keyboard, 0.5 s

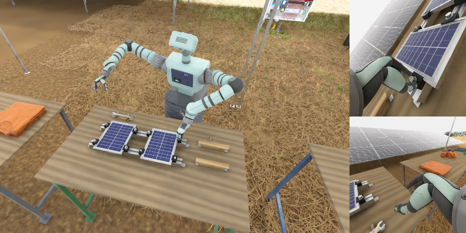R -526 776 1060, 22 71 -66, -95 1 -31, 35, tips 13 7 105, 13 71 105, 5 36 62. L 60 889 720, -3 100 -5, 55 5 83, 12, tips 13 -22 104, 13 -57 105, 5 -36 58. Base. Camera 966, 2 70 72, 100 -3 0

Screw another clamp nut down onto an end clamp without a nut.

L> r2 x1 middle 0 0 2
